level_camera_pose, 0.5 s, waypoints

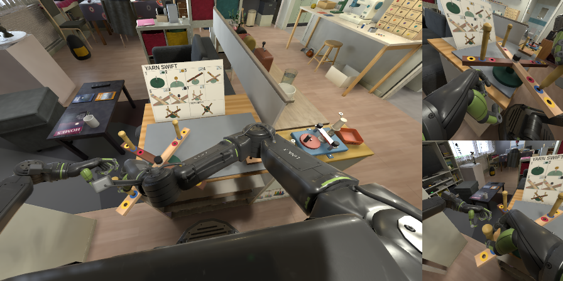R -276 431 154, -66 72 -22, -33 -1 95, 6, tips 17 31 124, 16 59 125, 6 45 63, -10 43 56, -22 42 51. L -399 547 222, 70 64 -32, -42 0 -91, 29, tips 16 -16 107, 16 -77 107, 6 -43 74, -10 -40 66, -21 -39 59. Head -9 53. Camera 624, 0 80 60, 100 0 0
R431608289434572478467499595006t500500500i500500500m500500500r500500500l500500500 L400637305570564468458500409029t500500500i500500500m500500500r500500500l500500500 E500500

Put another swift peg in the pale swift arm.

R431610289434572478467499595000t501516495i502484494 Lr500501500
